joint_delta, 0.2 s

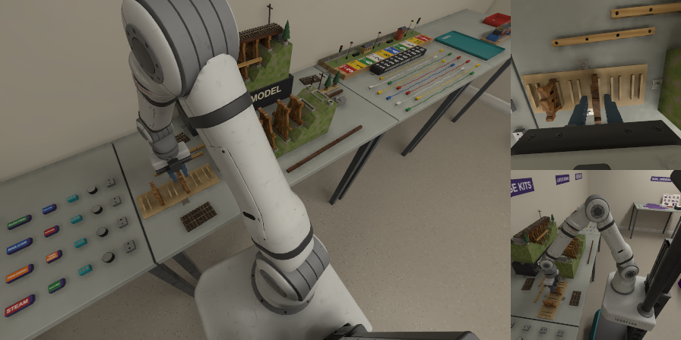R joints -20 25 119 -1 36 14, 488 151 68, 0 -1 -100, 10 -99 1, 28. Torso joints 503. Base. Head -27 53. Camera -11 116 676, 53 -27 -80, -45 -89 0

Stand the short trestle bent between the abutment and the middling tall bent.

R499500501497498503479
